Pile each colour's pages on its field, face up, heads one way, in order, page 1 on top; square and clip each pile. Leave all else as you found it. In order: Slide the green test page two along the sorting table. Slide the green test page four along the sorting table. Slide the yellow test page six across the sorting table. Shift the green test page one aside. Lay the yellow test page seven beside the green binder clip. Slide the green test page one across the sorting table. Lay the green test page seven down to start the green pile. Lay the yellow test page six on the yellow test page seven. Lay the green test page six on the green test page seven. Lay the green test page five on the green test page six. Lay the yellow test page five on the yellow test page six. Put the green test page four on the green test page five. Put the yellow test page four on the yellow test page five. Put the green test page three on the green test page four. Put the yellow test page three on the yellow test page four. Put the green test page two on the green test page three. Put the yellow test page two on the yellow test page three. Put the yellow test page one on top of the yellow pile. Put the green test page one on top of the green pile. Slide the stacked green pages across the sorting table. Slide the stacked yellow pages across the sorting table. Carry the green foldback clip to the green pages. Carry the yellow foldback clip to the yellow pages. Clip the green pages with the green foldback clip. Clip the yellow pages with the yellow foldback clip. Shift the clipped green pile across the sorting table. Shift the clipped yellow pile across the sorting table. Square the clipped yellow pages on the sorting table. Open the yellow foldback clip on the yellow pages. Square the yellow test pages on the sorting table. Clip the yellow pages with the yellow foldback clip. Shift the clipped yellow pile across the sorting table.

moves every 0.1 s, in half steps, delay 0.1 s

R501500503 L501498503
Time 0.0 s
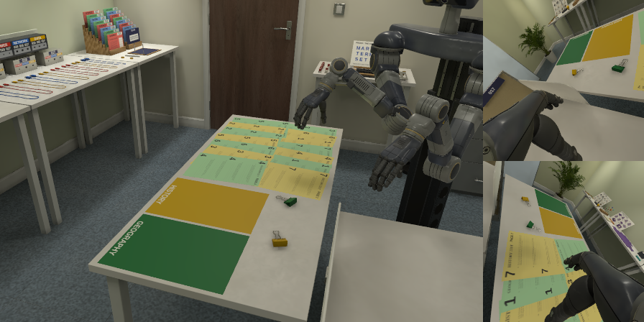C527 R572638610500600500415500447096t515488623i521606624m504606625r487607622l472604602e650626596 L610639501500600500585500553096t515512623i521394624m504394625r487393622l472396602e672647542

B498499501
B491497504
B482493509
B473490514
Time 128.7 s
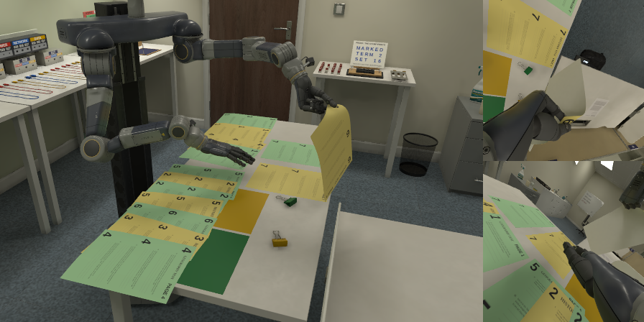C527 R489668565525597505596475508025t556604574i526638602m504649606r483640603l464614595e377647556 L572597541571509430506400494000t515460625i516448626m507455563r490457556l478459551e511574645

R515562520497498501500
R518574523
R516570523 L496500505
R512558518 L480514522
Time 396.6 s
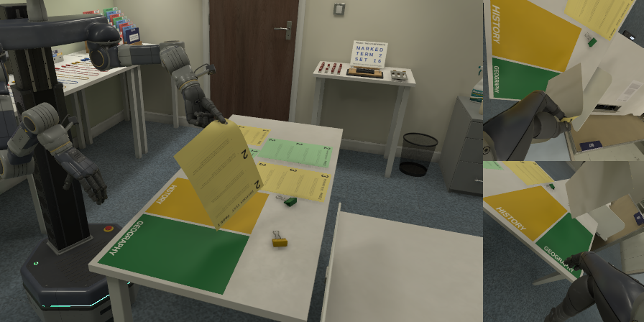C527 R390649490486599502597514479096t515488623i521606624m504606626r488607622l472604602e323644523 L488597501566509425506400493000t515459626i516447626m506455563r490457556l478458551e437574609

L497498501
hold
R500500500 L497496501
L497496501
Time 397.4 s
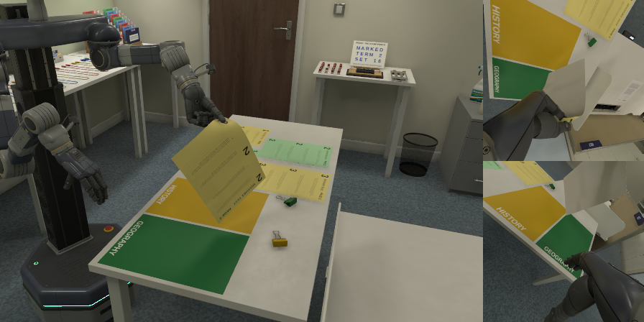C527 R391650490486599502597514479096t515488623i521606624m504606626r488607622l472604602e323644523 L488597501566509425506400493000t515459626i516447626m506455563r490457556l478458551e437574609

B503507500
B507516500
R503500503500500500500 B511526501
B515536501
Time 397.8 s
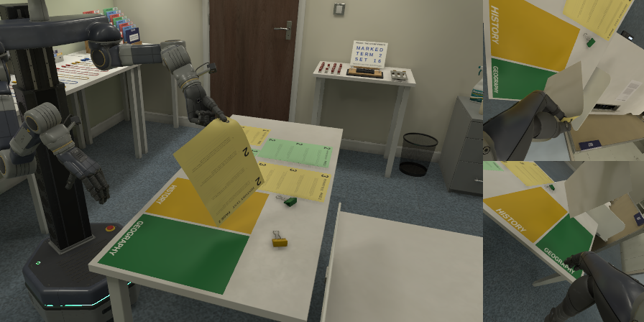C527 R393649491486599503597514479096t515488623i521606624m504606626r488607622l472604602e326644524 L490596502566509425505400493000t515459626i516447626m506455563r490457556l478458551e440574610

B519544501
B521550501
B523554502
B525558502
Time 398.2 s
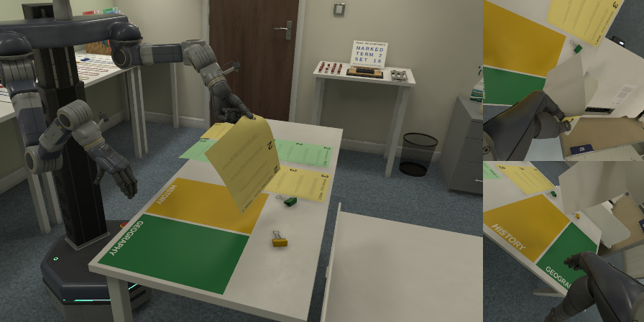C527 R413650500486599503597514479096t515488623i521606624m504606626r488607622l472604602e345644533 L510597512566509426506400493000t515459626i516447626m506455563r490457556l478458551e459574619

B526559502
B525559501
R499498502 B524558501
B523555501
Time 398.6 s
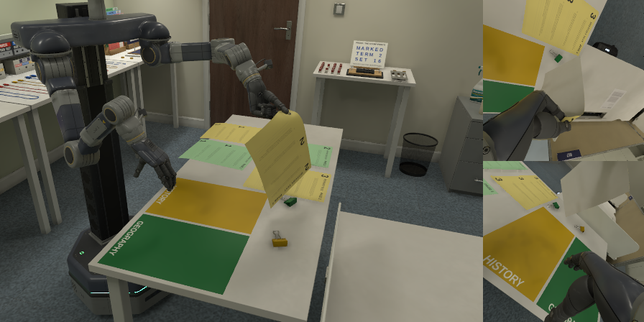C527 R439650512486599503597514480096t515488623i521606624m504606626r488607622l472604602e371645545 L537597524567509426506400493000t515459626i516447626m506455563r490457556l478458551e485574632

B522550502
B519544502
B515536501
B511527500
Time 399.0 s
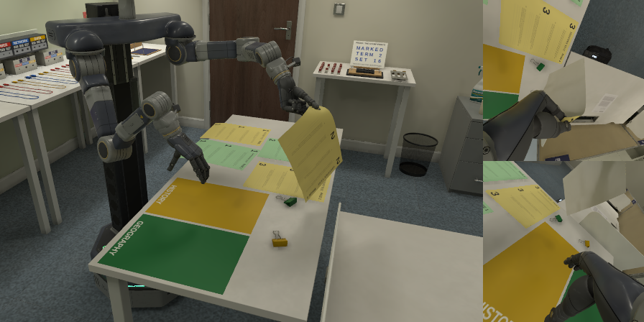C527 R462650523486599502597514480096t515488623i521606624m504606626r488607622l472604602e394644555 L560597536567509426506400494000t515459626i516447626m506455563r490457556l478458551e507574643

B508517500
B504508500
hold
hold
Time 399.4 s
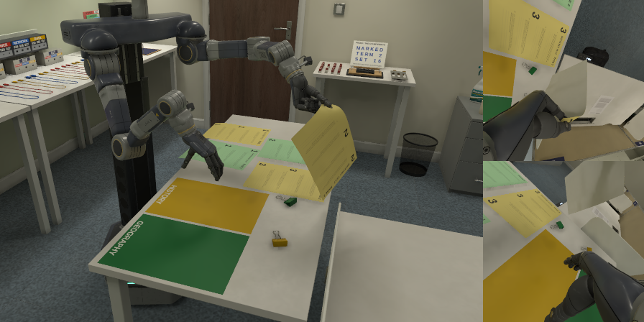C527 R471649527486599502597514480096t515488623i521606624m504606626r488607622l472604602e402645559 L568597540567509426506400494000t515459626i516447626m506455563r490457556l478458551e516574647

hold
hold
hold
hold
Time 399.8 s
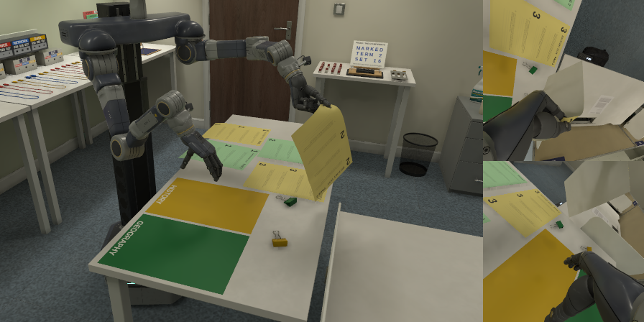C527 R470650527486599502597514480096t515488623i521606624m504606626r488607622l472604602e402644559 L567597540567509426506400493000t515459626i516447626m506455563r490457556l478458551e515574647

hold
hold
hold
L485516524
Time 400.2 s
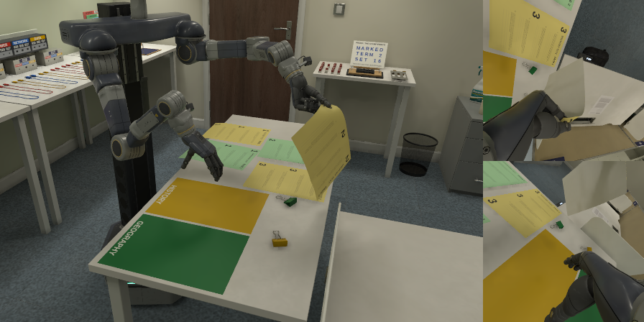C527 R470650527486599502597514480096t515488623i521606624m504606626r488607622l472604602e402644559 L568597540567509426506400493000t515459626i516447626m506455563r490457556l478458551e515574647

L473534545
L469540556
L467540555
L462548556504500502500e510510552
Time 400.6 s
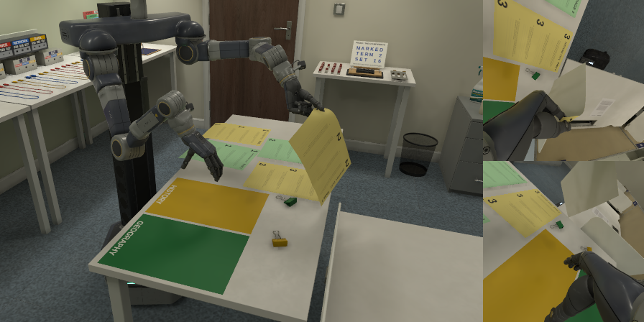C527 R470650527486599502597514480096t515488623i521606624m504606626r488607622l472604602e402644559 L563603547567509426506400494000t515459626i516447626m506455563r490457556l478458551e518576656

L459554554505500504500
L458556556505500504500
L457556558507500505500
L456554559507500505500
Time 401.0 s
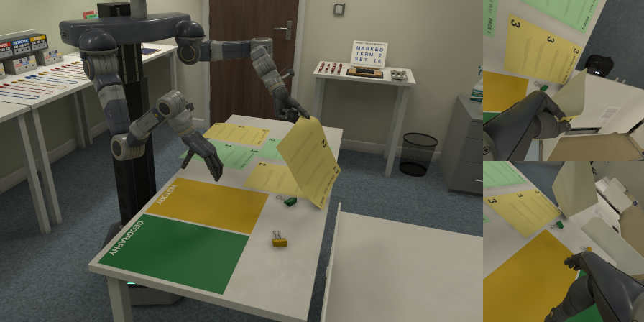C527 R470650527486599502597514480096t515488623i521606624m504606626r488607622l472604602e402645559 L554615560567512426508401491000t515459626i516447626m506455563r490457556l478458551e520579668

L454554559507500505500
L454552559507500505500
L455552557506500507500e497514542
L459558554506500507500
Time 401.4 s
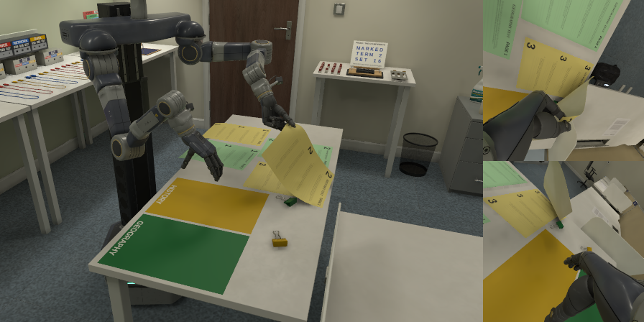C527 R470650527486599502597514480096t515488623i521606624m504606626r488607622l472604602e402645559 L545627573566518427512402486000t515459626i516447626m506455563r490457556l478458551e520584679

R505500504 L462562551507500505500
R535504520500502500500 L463564549507500505500
R568506534500504500500 L464566547507500505500
R582508543500506500500 L468568543507500505500
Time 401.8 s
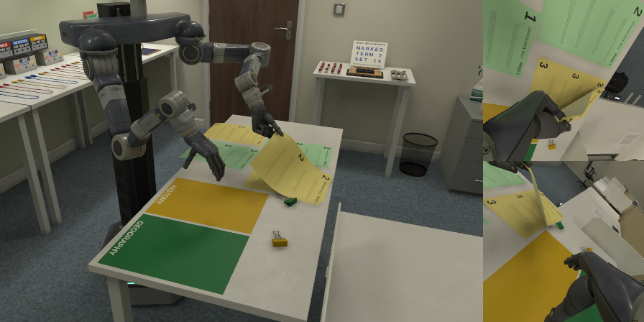C527 R474650529486599503597514480096t515488623i521606624m504606626r488607622l472604602e404644559 L536641584565524428516403482000t515459626i516447626m506455563r490457556l478458551e519589687

R585508544500506500500 L472566538506500507500
R584508544501506498500 L475564533508500508500
R584508544499506497500 L476562529510500507500
R584508544499506497500 L480560526508498506500
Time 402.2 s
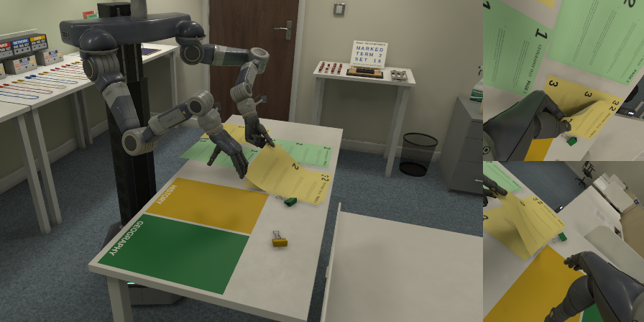C527 R493652538486599504596515476096t515488623i521606624m504606626r488607622l472604602e413640561 L530656593564531429521405477000t515459626i516447626m506455563r490457556l478458551e517596692

R582508543501506498500 L483558523508498508500
R582508543501506498500 L486548516
R582508543498506499500 L489538510503502503500
R582508543498506499500 L491534509
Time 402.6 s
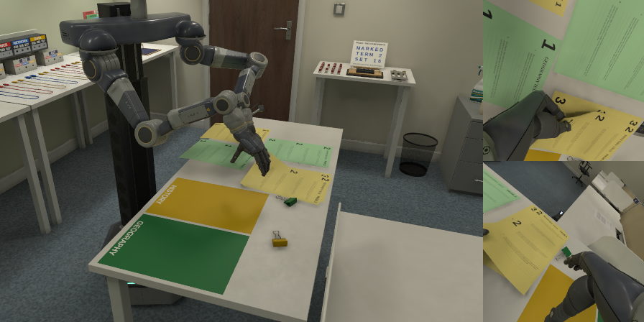C527 R512654548486599504595515471096t515488623i521606624m504606626r488607622l472604602e425632564 L526669598563537432525407472000t515459626i516447626m506455563r490457556l478458551e515602693

R576506540501506498500 L491530509502500501500
R546502525 L494516504
L497504501
hold
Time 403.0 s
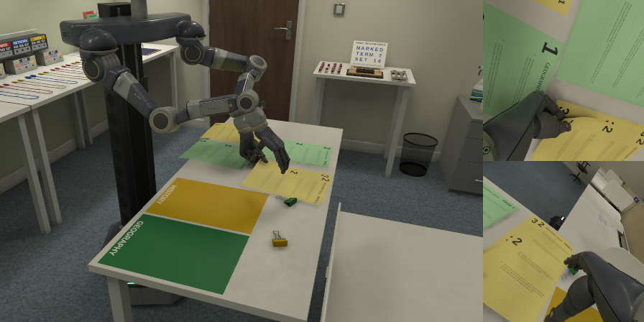C527 R527656556486599505593515468096t515488623i521606624m504606626r488607622l472604602e435623569 L525676599562539432526408471000t515459626i516447626m506455563r490457556l478458551e514605693

hold
hold
hold
hold
hold
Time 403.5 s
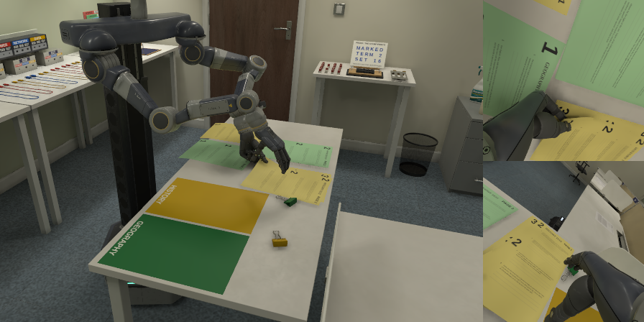C527 R527656556487599505594514468096t515488623i521606624m504606626r488607622l472604602e435623569 L525676599562539432526408471000t515459626i516447626m506455563r490457556l478458551e514605693

hold
R496498498
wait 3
L493498501500490500500
L490498502500480500500
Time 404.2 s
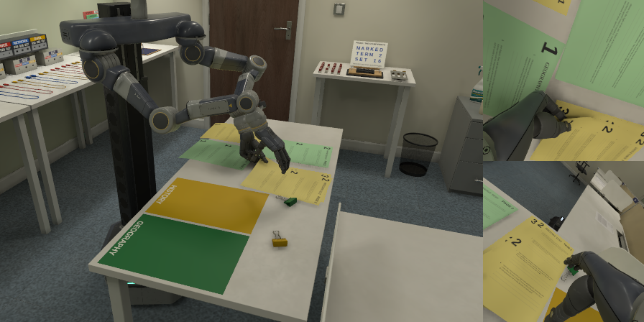C527 R527656556487599505594514468096t515488623i521606624m504606626r488607622l472604602e435623569 L525676599563539432526408472000t515459626i516447626m506455563r490457556l478458551e514605693

L488500503500478500500
L489500504500480500500
R496498500 L493498501500488500500
hold
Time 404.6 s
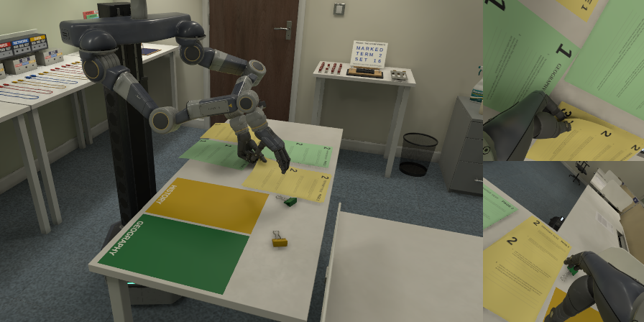C527 R527656556487599505594514468096t515488623i521606624m504606626r488607622l472604602e435623569 L524676600572539443531408476000t515459626i516447626m506455563r490457556l478458551e513610691

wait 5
L497498501
L497498503
hold
hold
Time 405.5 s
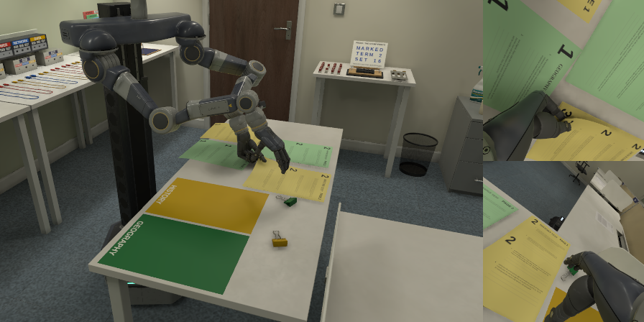C527 R527656556487599505594514468096t515488623i521606624m504606626r488607622l472604602e435623569 L524676601572539443531408476000t515459626i516447626m506455563r490457556l478458551e513610690

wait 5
L497498501501496498500
L496498500501494498500
L496500500500496500500
hold
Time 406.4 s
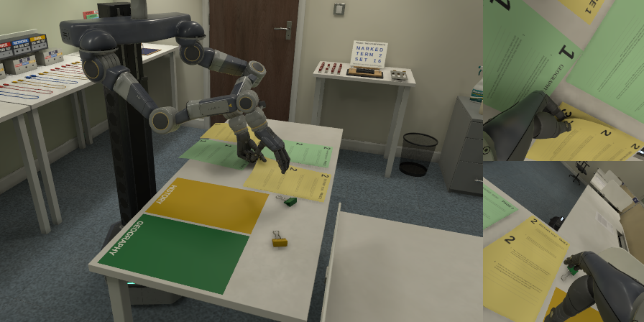C527 R527656556487599505594514468096t515488623i521606624m504606626r488607622l472604602e435623569 L524676601574539445531408476000t515459626i516447626m506455563r490457556l478458551e513611690

hold
hold
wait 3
L499498502500508500500
L503498503500516500500
